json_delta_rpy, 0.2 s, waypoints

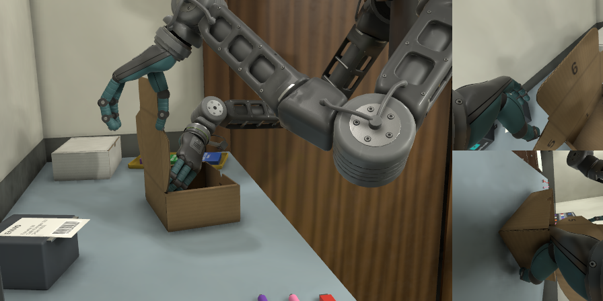R 574 -31 19, 66 20 -72, -31 95 -2, 39, tips 16 28 123, 19 86 126, 4 78 124, -12 83 122. L 575 206 214, 6 -3 -100, -100 -4 -6, 60, tips 15 -9 124, 21 -84 125, 4 -84 125, -12 -85 122. Base. Camera 366 1053 349, 6 -97 -21, -100 -6 -2

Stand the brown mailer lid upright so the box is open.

{"right": {"position": {"x": 0.5, "y": -2.7, "z": -9.6}, "rotation": {"roll": 0.2, "pitch": -0.2, "yaw": 0.0}, "grip": 0.37, "thumb": {"thumb_x": -0.8, "thumb_y": -3.3, "thumb_z": 0.9}, "index": {"index_x": 2.0, "index_y": -9.0, "index_z": -1.0}, "middle": {"middle_x": 0.0, "middle_y": -6.0, "middle_z": 0.0}, "ring": {"ring_x": 0.0, "ring_y": -11.7, "ring_z": 0.1}}, "left": {"position": {"x": 24.1, "y": 1.0, "z": -1.0}, "rotation": {"roll": 2.0, "pitch": -0.3, "yaw": 6.5}, "grip": 0.62, "thumb": {"thumb_x": 0.3, "thumb_y": -0.1, "thumb_z": -0.3}, "index": {"index_x": 0.0, "index_y": -0.2, "index_z": 0.0}, "middle": {"middle_x": 0.0, "middle_y": -0.2, "middle_z": 0.0}, "ring": {"ring_x": 0.0, "ring_y": 0.5, "ring_z": -0.1}}, "base": {"forward": 0.0, "left": 0.1, "turn_left": 0.0}}
